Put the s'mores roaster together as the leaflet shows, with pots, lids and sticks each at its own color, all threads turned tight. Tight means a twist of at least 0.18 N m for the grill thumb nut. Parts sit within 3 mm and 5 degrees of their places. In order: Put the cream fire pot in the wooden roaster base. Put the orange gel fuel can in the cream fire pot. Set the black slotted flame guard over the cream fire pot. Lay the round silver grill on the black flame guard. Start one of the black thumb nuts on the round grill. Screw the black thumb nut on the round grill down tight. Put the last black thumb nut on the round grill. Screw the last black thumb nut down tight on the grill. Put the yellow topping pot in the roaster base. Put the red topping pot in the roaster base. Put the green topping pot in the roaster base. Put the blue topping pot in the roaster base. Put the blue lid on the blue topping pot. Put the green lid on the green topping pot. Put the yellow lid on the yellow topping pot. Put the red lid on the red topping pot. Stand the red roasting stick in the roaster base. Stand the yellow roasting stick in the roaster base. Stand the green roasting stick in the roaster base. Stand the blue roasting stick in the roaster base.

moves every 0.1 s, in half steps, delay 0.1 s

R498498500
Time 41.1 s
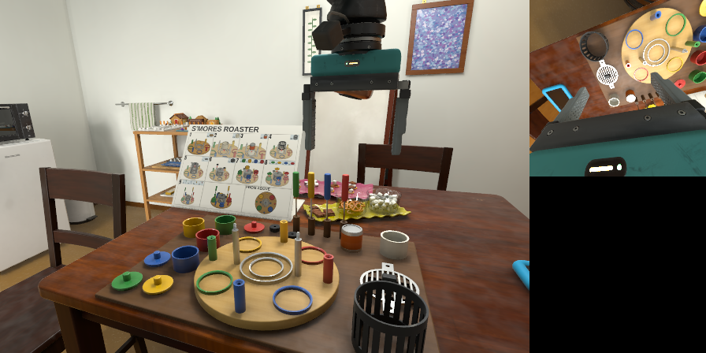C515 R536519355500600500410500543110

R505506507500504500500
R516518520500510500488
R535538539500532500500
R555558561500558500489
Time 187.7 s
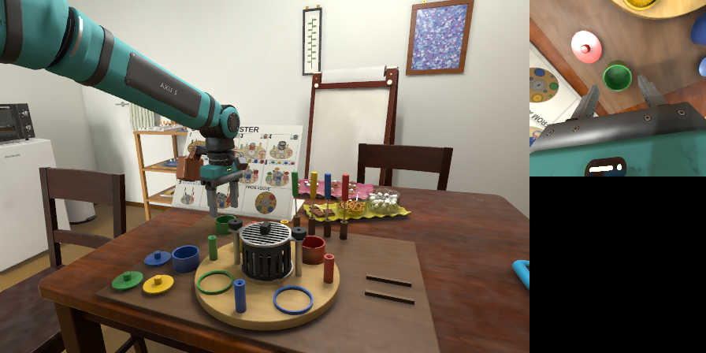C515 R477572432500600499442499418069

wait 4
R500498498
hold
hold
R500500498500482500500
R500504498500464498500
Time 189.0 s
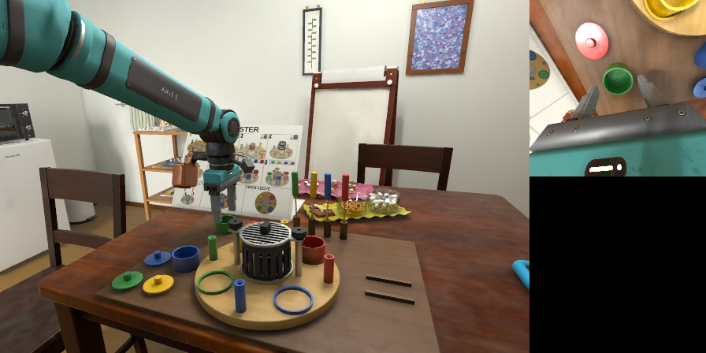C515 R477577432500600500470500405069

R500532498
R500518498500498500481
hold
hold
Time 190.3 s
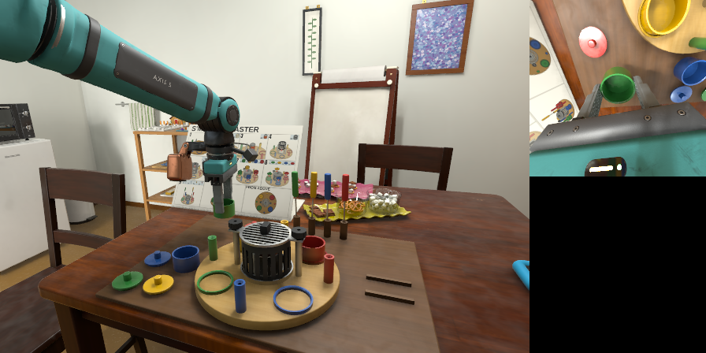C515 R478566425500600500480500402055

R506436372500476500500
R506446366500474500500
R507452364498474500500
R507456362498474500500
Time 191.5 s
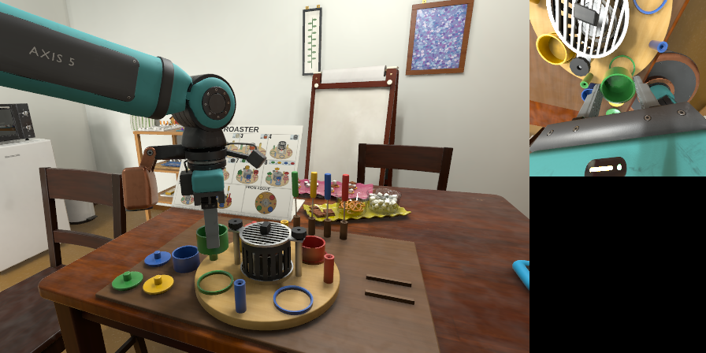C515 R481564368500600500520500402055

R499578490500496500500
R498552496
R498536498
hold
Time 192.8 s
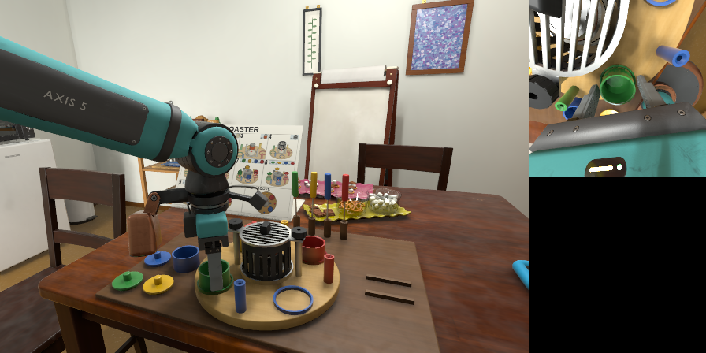C515 R481577367500600500522500402066

R491446507
R482438518500502500503
R462440543500504500500
R444452563500506500500
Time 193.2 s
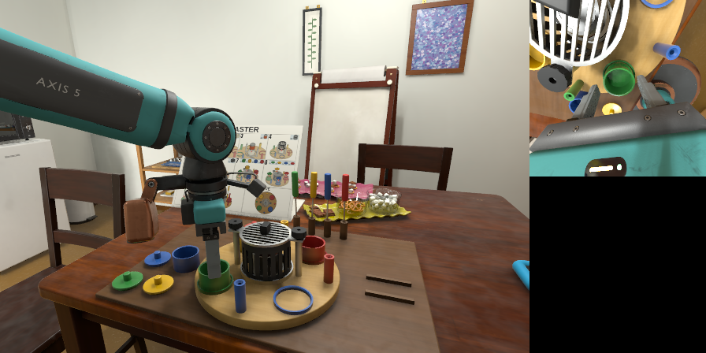C515 R480570368500600500522500402069

R428470582500506500500
R421490589500508500500
R424514583
R435532572502506500500
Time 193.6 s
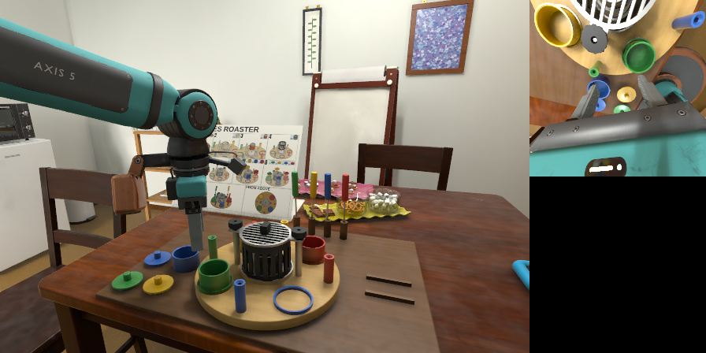C515 R470564379500600499518499402069

R455544550
R473544528
R487532511
hold
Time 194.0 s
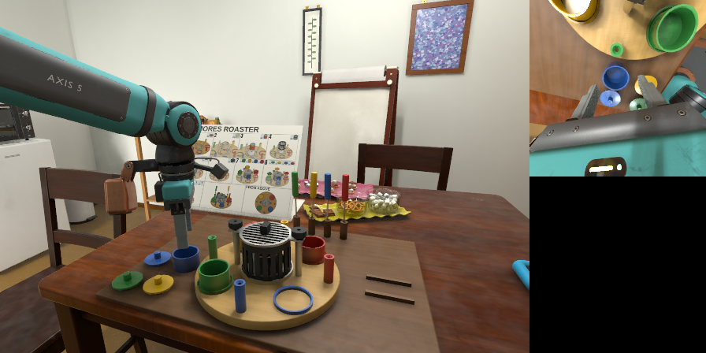C515 R462570389501600499516499401069

hold
hold
hold
R500516498
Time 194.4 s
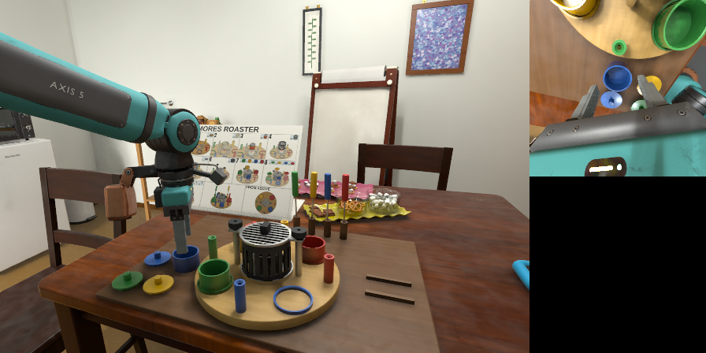C515 R461572390500600500516500401069

R500532498500502500500
R500548498
R500550500
R498538500
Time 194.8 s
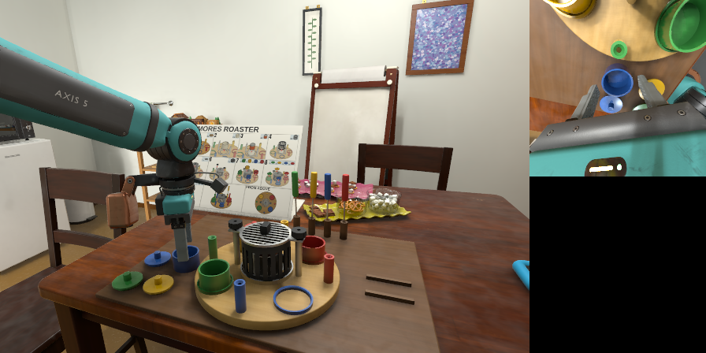C515 R462577390500600500515500401069

R498522498
R498508498
hold
hold
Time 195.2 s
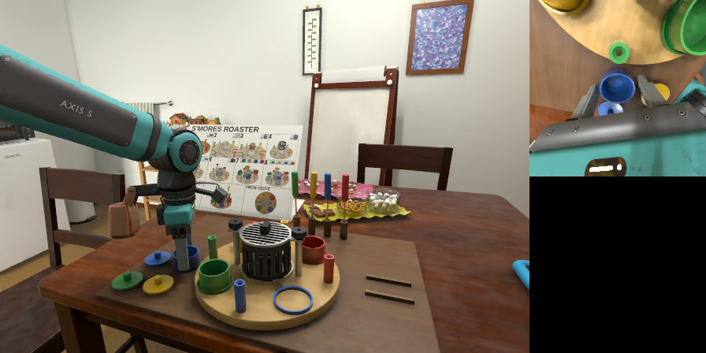C515 R462582390500600500515500401069

R500498500500500500481
hold
hold
hold
R498486498
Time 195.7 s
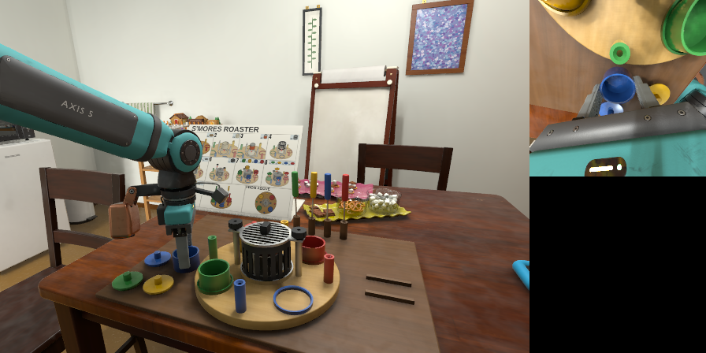C515 R462582390500600500515500401055

R498464498500500500493
R505432494500502500504
R511398491500506500500
R526376480500512500500
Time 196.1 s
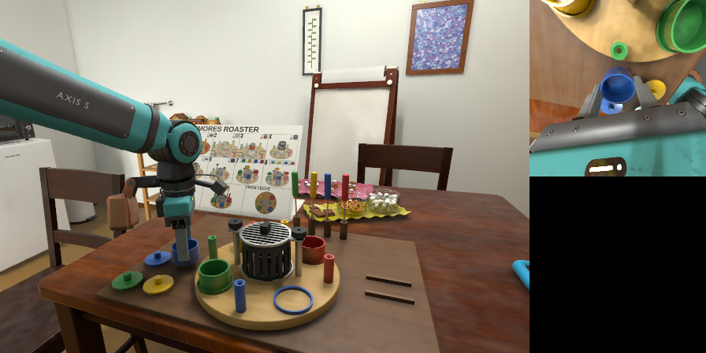C515 R462576390500600500514500401054

R543368470500516500500
R565378454500518500500
R586398442500520500500
R603422429500522500500
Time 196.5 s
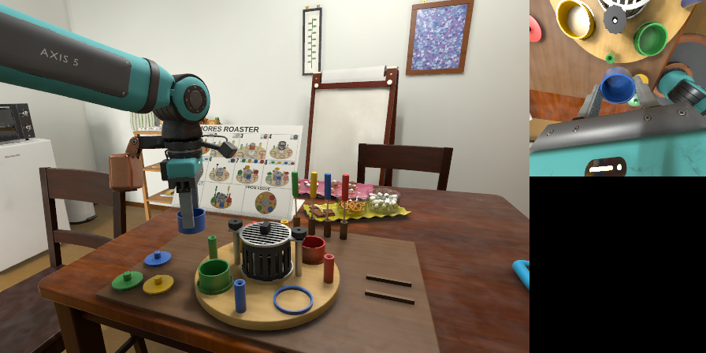C515 R469556385500600500506500400055

R614446422500522498500
R620464417498524498500
R624476415498524498500
R624490415498524498500
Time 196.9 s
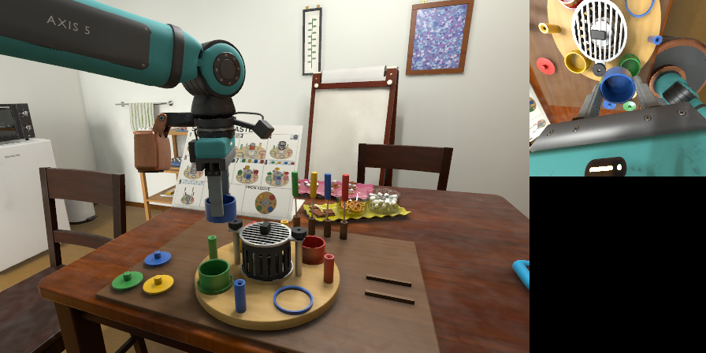C515 R487547373499600501494501400055

R624510415498522498500
R614540420498520498500
R599574429498520498500
R577604445498518500500
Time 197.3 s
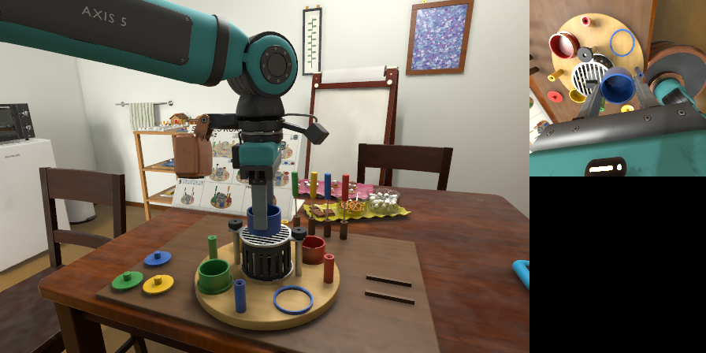C515 R508550359500600501481501402055

R552624463498514500500
R530622479498510500500
R511604489
R503576494500502498500
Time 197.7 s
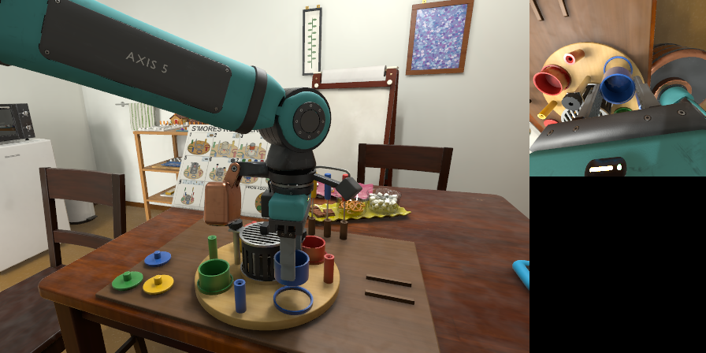C515 R515567354499600500474500403055

R498550498
R498530498
R498514500
hold
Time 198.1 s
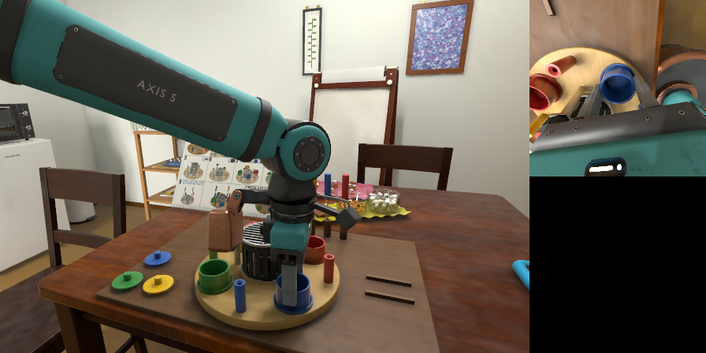C515 R515576354500600500474500403055

hold
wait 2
R498498500500500500511
hold
hold
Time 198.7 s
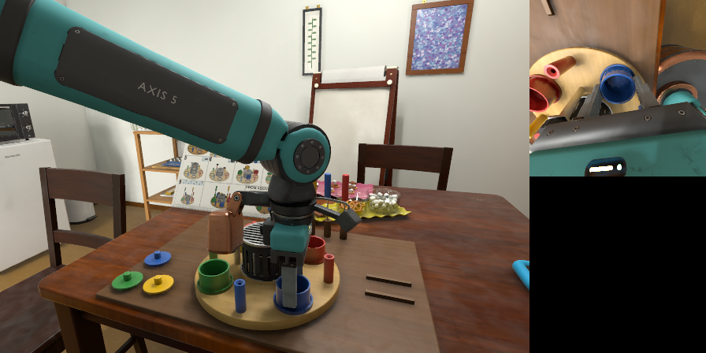C515 R515577354500600500474500403063

R498498498
R498494498
R498478498
R498456500
R496426500
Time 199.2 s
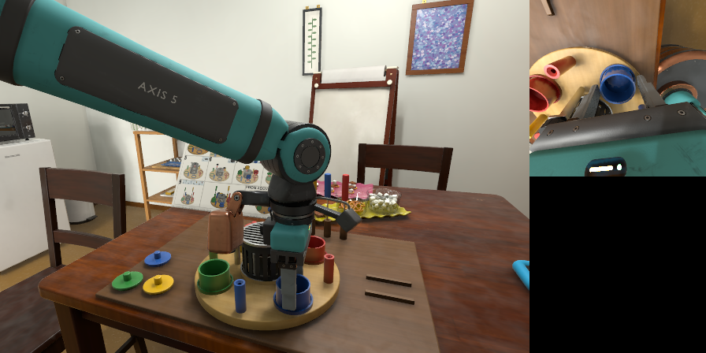C515 R515575354500600500474500403066

R492404503500500500493
R475394512
R453396526500500500487
R424418541
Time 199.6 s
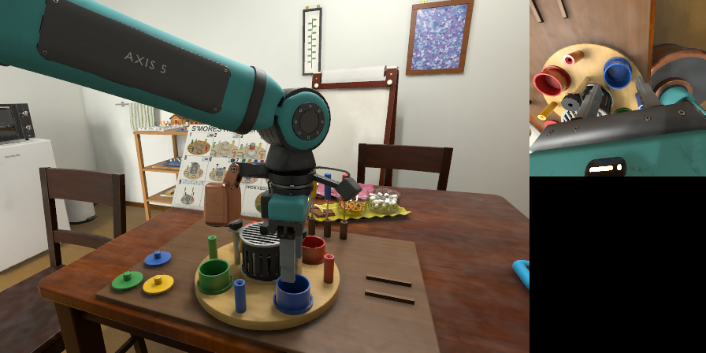C515 R513561355500600500474500403051

R400444555500500500492
R386472564
R379490567502500500491
R377506569
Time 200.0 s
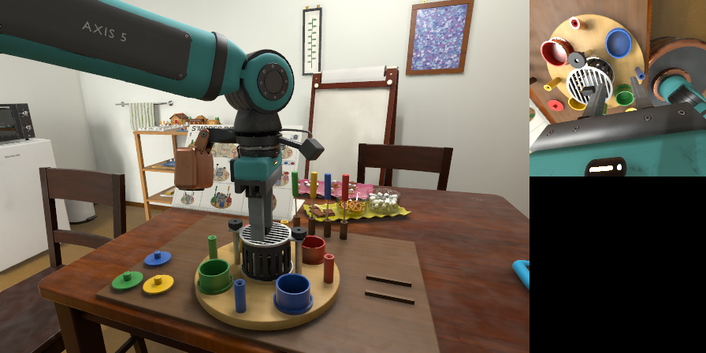C515 R498552364500600499474499404035

R377514569502500500494
R377524569
R377528567
R377532567
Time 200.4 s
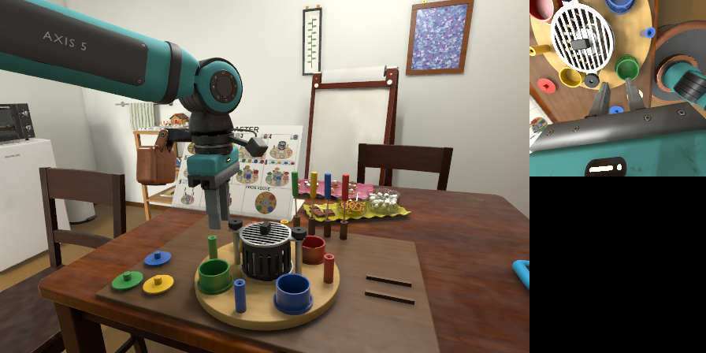C515 R482554373501600499474500404028

R379534567
R381540565
R383546565
R392560560
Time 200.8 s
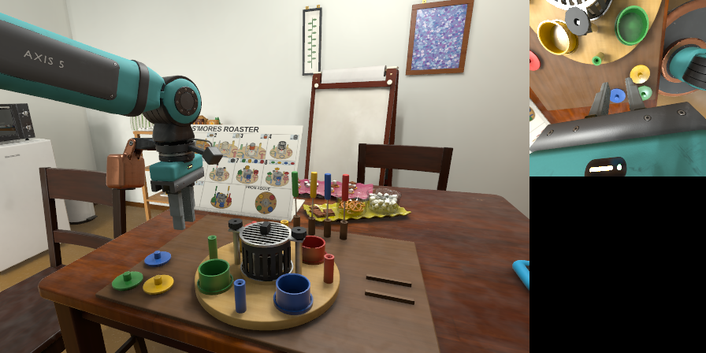C515 R462559384501600499474500404028

R403568553
R428570540
R456560524
R479540510
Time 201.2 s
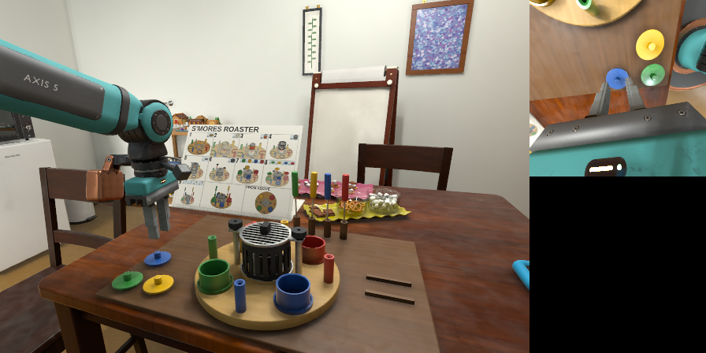C515 R446571394501600499474500404028

R492522503
hold
hold
hold
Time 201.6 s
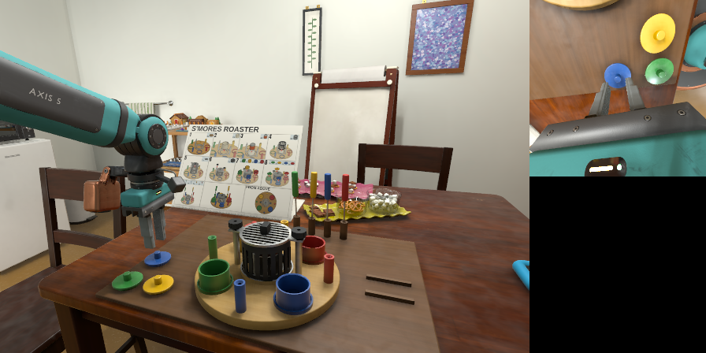C515 R444575395500600500474500404028

hold
R500512498
R500528498
R500542498
R500544500
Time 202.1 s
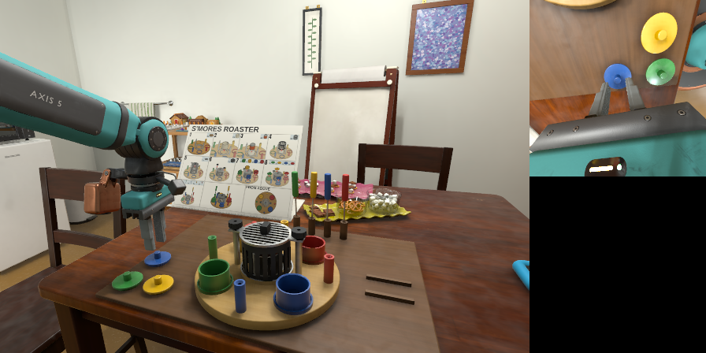C515 R444578395500600500474500404028

R500532500
hold
R498506498
hold
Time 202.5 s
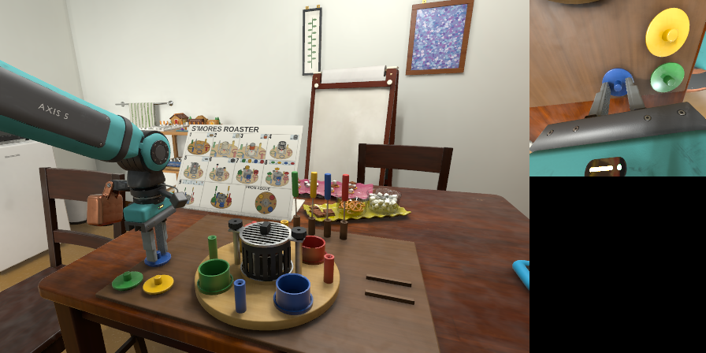C515 R444583395500600500474500404028

R498500498500500500481
hold
R500498500
hold
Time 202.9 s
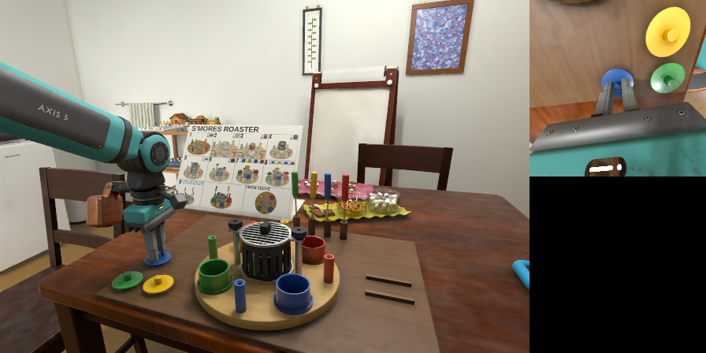C515 R444583395500600500474500404013

R500494500
R500478498500500500495
R502456496500500500504
R515426487500502500500
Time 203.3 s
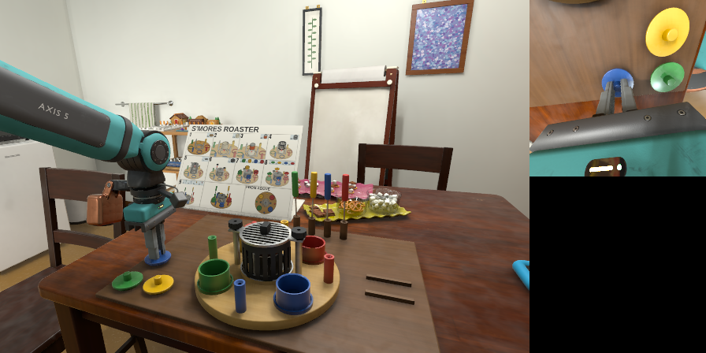C515 R444582395500600500474500404012

R532402479
R557394465500504500500
R577400455500506500500
R594416444
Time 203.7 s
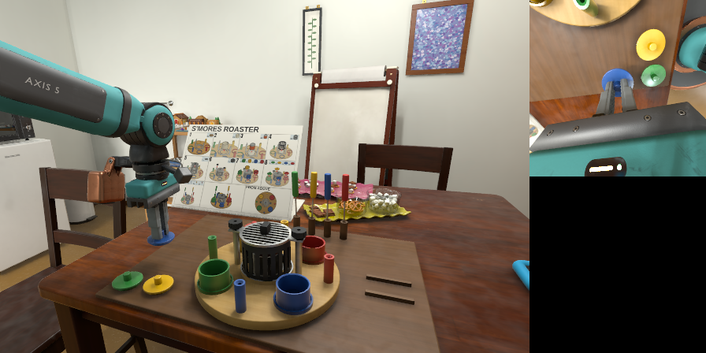C515 R452565391500600500472500404012

R602430439500506498500
R611444434500506498500
R615454432498508498500
R619462431498508498500
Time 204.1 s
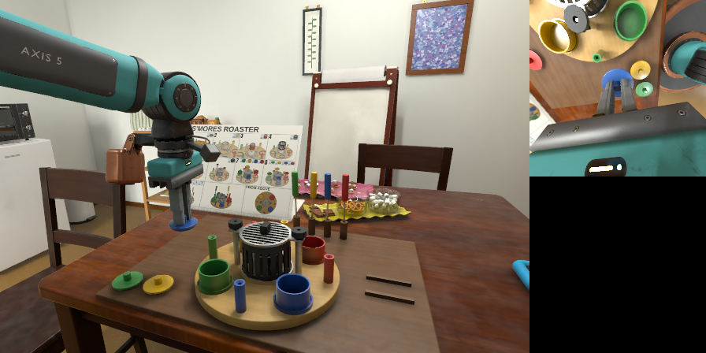C515 R466556382499600501469501405012

R619468429498508498500
R621474427498508498500
R621482427
R623492427498506498500
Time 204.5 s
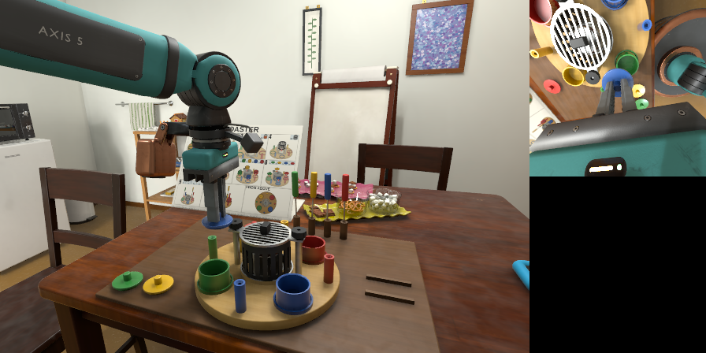C515 R485551371500600501465501406012

R621502427498506498500
R619522429498506498500
R611542434498506500500
R589572446498506500500
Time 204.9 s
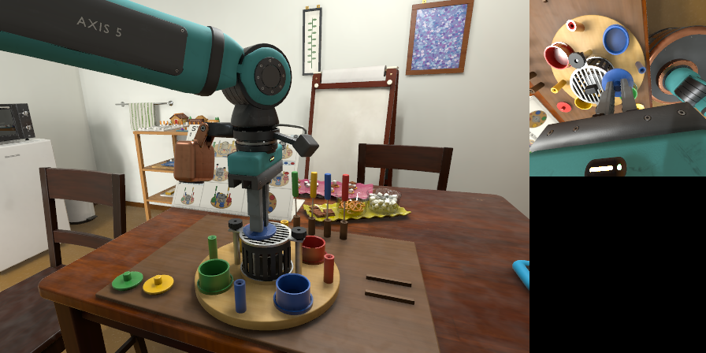C515 R507553359500600500462500407012

R564590460
R536588475
R515574487
R504550496500500498500
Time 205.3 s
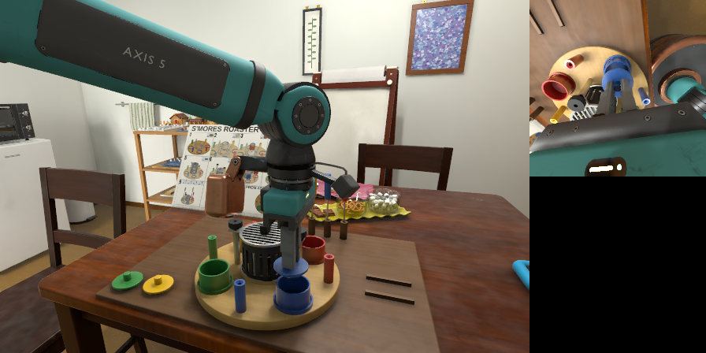C515 R515566354500600500461500408012

R498534498
R498518500
hold
hold
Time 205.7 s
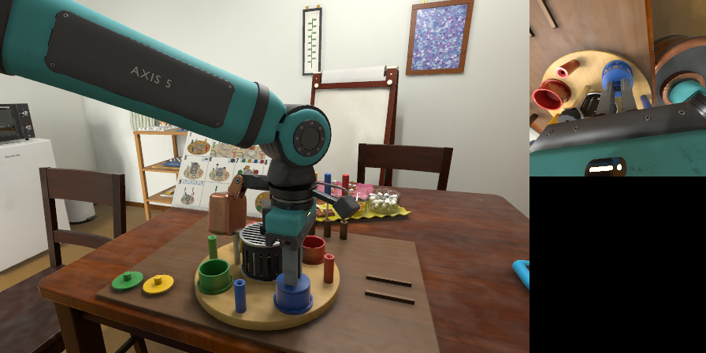C515 R515571354500600500461500408012

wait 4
R498500500
hold
hold
R498500500500500500511
hold
hold
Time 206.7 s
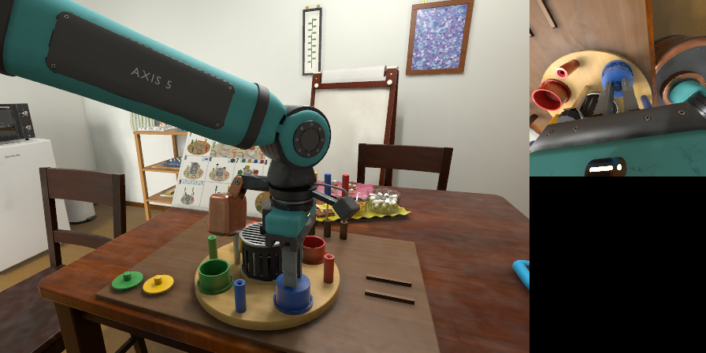C515 R515571354500600500461500408023

hold
R498486500
R498468500
R488446503
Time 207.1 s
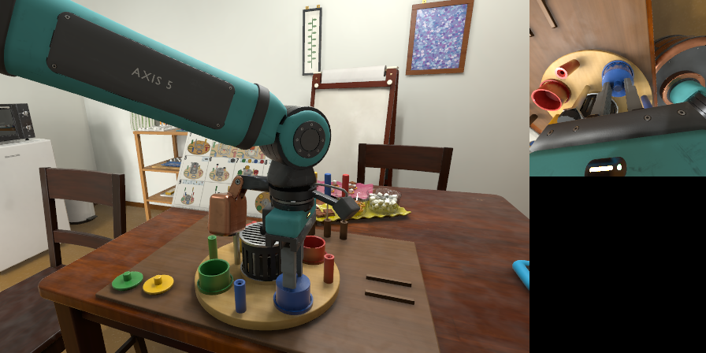C515 R515570354500600500461500408023

R471428505
R443426513500500500504
R410440522
R385462529
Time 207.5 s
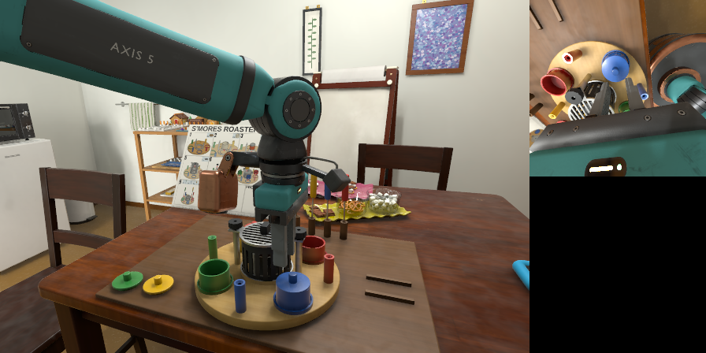C515 R510560355500600500461500408027

R370484532
R366500534
R366512534
R366520536
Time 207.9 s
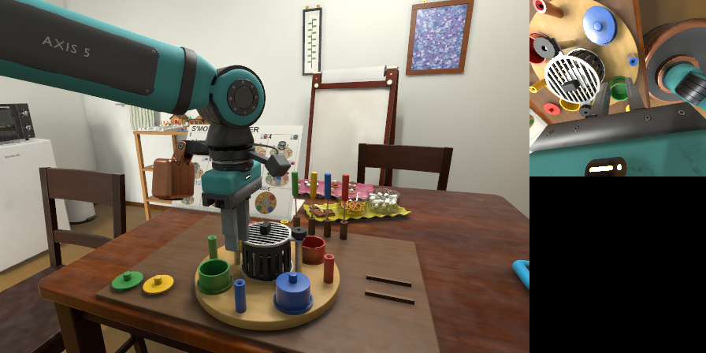C515 R488558361500600499460500408027

R366524534
R366526534
R366526534
R366526534
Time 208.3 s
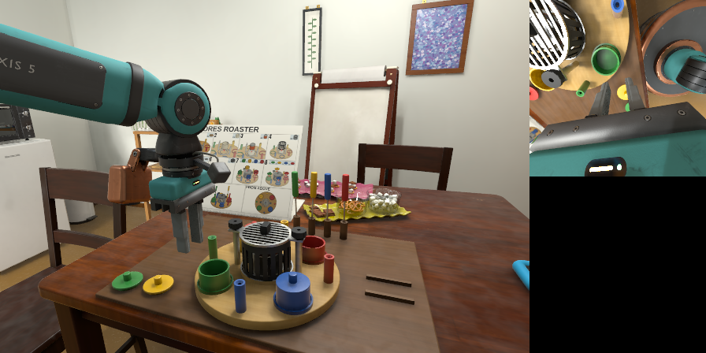C515 R466562367501600499460499408027

R366528534
R370532532
R376542533
R397548527
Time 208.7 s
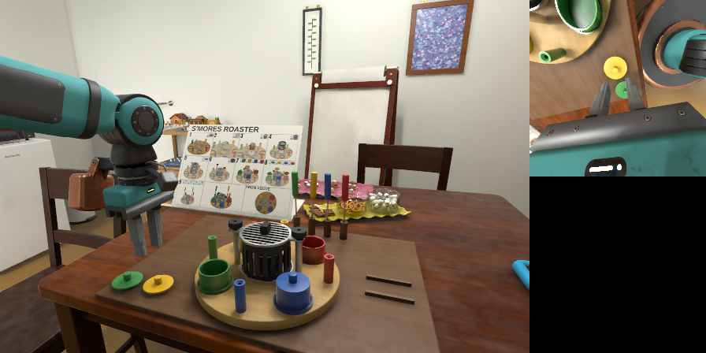C515 R448566372501600499460500408027

R426550519
R457542510
hold
hold
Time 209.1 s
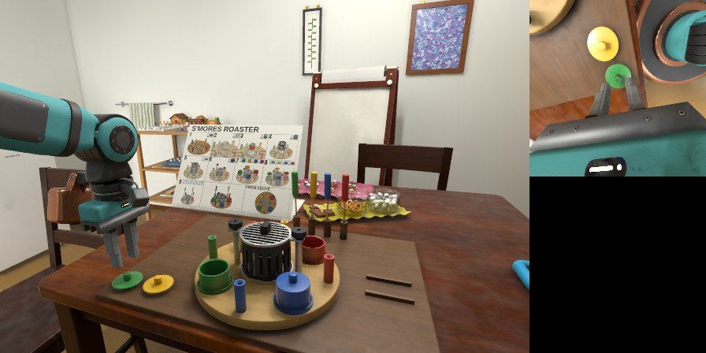C515 R436574375501600499461500408027

hold
hold
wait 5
R500514498
R502528498
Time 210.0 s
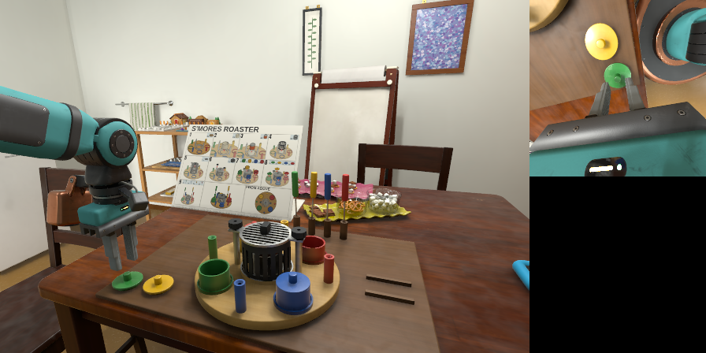C515 R436575375500600500461500408027

R502542498
R500544500
R498534500
R498520500
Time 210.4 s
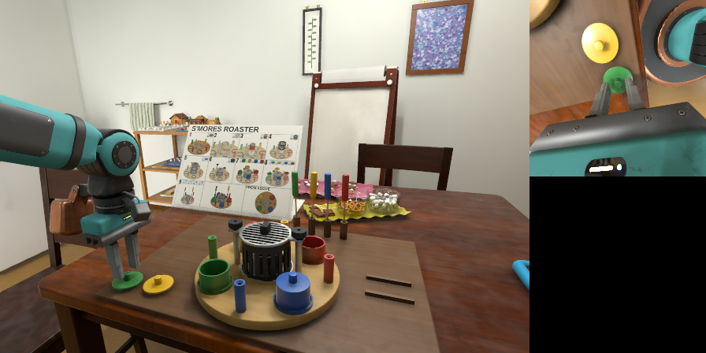C515 R436580375500600499461499408027

hold
hold
R500498498
R500498498502500500482
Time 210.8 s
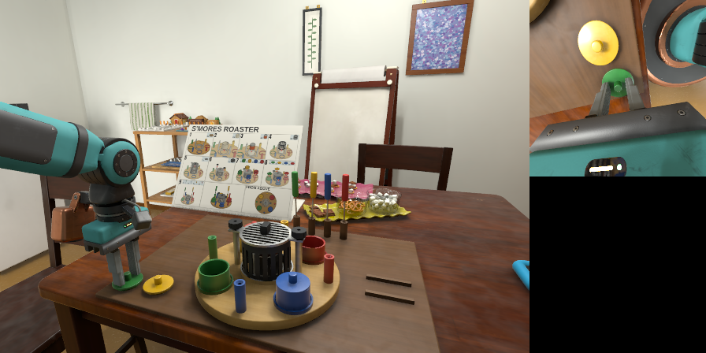C515 R436583376500600500461500408027

hold
hold
R500498498500500500495
hold
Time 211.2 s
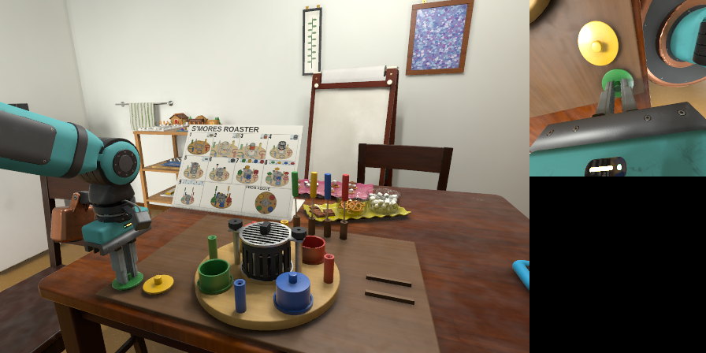C515 R436583375500600500461500408012

hold
R500488500
R502472498
R520452496
R549436489
R582432484
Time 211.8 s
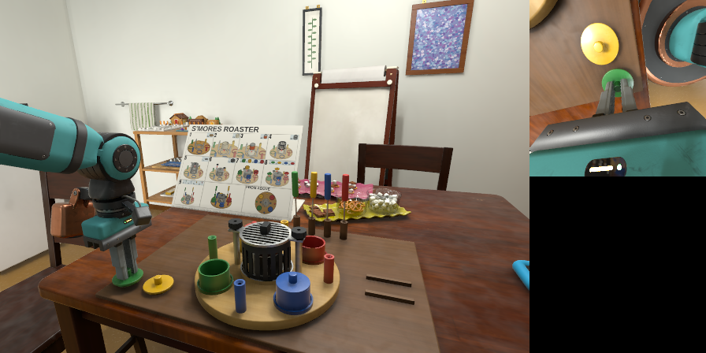C515 R438579375500600500461500408012

R606436480
R621444477
R627450476
R631456474
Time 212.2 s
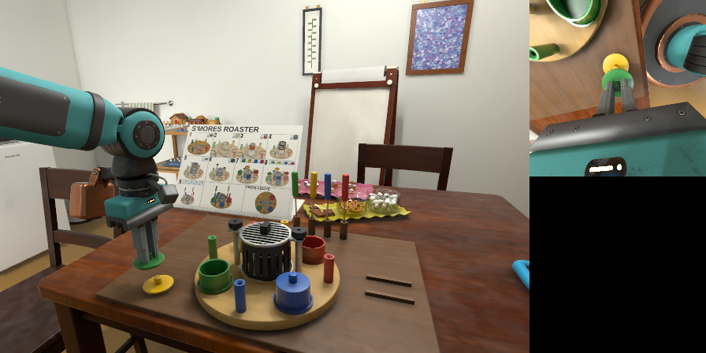C515 R454569372499600501461500408012

R631462474
R621478475
R598500479
R568522484
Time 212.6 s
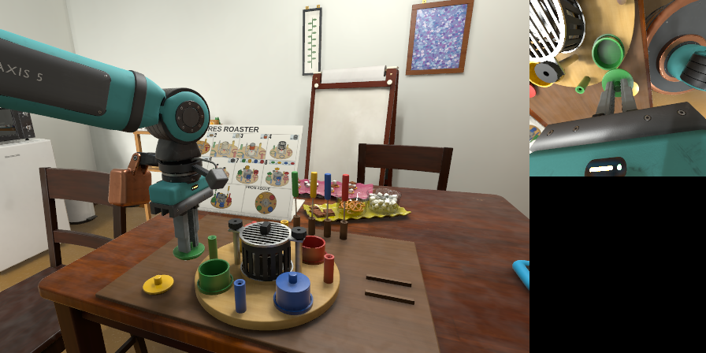C515 R472563369499600501461500408012

R539534492
R516538496
R504534498
R500524498
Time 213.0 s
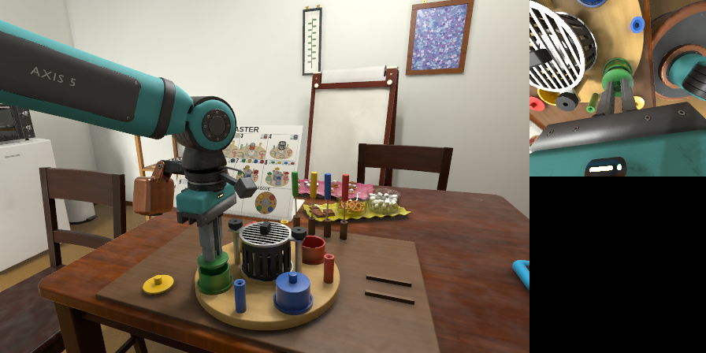C515 R481569367500600500461500408012

hold
hold
hold
R498500500500500500511
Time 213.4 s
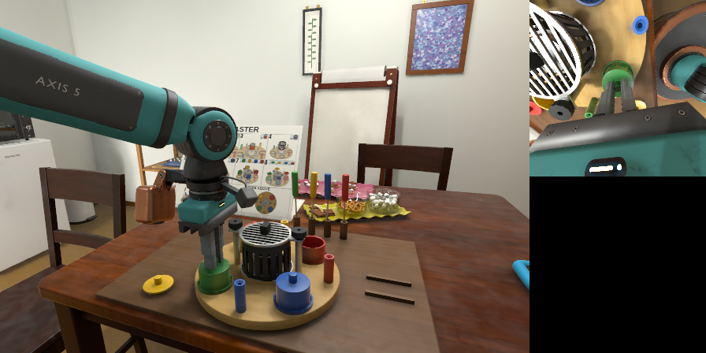C515 R481571367500600500461500408012

hold
hold
hold
R498494498
R498478498
